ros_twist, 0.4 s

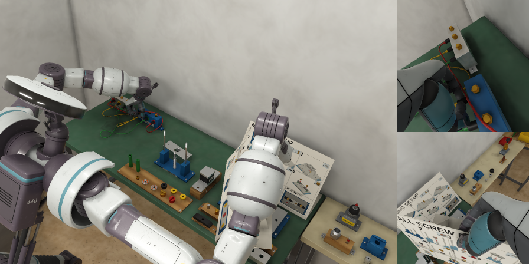R 515 -585 1285, 27 61 -75, 38 -78 -50, 0, tips 20 49 153, 29 65 153, 5 66 154. L 829 277 840, 0 -23 -97, 6 -97 23, 0, tips 24 -46 131, 27 -72 134, 9 -55 79. Base. Camera -432 -896 2150, 66 40 -63, 56 -83 6

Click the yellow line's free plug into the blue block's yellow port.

right_twist: {linear: {x: 0.000, y: 0.000, z: 0.000}, angular: {x: 0.00, y: 0.00, z: 0.00}}
right_gripper: {position: 0.000}
right_thumb: {thumb_x: 0.000, thumb_y: 0.000, thumb_z: 0.000}
right_index: {index_x: 0.000, index_y: 0.000, index_z: 0.000}
right_middle: {middle_x: 0.000, middle_y: 0.000, middle_z: 0.000}
left_twist: {linear: {x: 0.039, y: -0.009, z: 0.000}, angular: {x: 0.00, y: -0.02, z: -0.02}}
left_gripper: {position: 0.000}
left_thumb: {thumb_x: -0.001, thumb_y: -0.011, thumb_z: -0.008}
left_index: {index_x: 0.001, index_y: 0.002, index_z: 0.005}
left_middle: {middle_x: 0.000, middle_y: 0.000, middle_z: 0.000}
cmd_vel: {linear: {x: -0.001, y: 0.000}, angular: {z: 0.003}}
